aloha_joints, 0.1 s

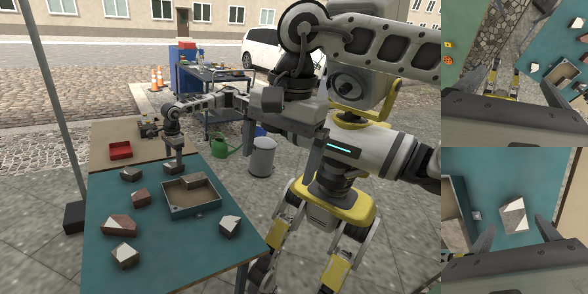R joints 96 112 -99 104 -93 87 0, 239 -564 68, 0 -1 -100, -14 -99 1, 79. L joints 138 2 -106 67 139 -98 61, 403 -26 373, 0 0 -100, 0 -100 0, 110. Torso joints 354. Base. Camera 721 123 582, -66 -58 -48, -68 73 5
[2.404, 0.040, -1.852, 1.165, 2.419, -1.717, 1.068, 1.00, 1.672, 1.955, -1.736, 1.818, -1.631, 1.514, 0.006, 0.72, 0.354, 0.000, 0.000, 0.000]

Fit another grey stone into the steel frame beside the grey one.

[2.404, 0.040, -1.852, 1.165, 2.419, -1.718, 1.068, 1.00, 1.668, 1.954, -1.744, 1.817, -1.634, 1.501, 0.007, 0.72, 0.354, 0.000, 0.000, 0.000]
